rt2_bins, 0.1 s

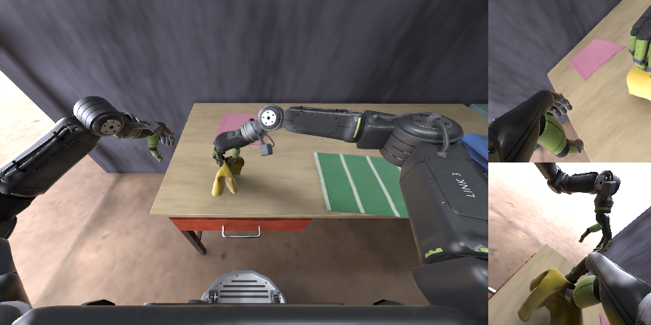R 460 72 944, -1 23 -97, -1 97 23, 4, tips 17 32 125, 22 50 126, 8 51 128, -13 47 122, -28 49 109. L 503 271 969, 0 -1 -100, -98 17 0, 60, tips 15 -9 124, 21 -84 125, 4 -84 125, -13 -84 122, -28 -87 109. Base. Head 0 49. Camera 102 2 1360, 66 0 -75, 0 -100 0

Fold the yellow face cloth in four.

0 128 129 128 129 128 127 255 128 128 128 128 128 128 128 128 128 128 128 128 128 128 128 128 128 128 128 128 128 95 128 128 128 128 128 128 128 128 128 128 128 128 128 128 128 128 128 128 128 128
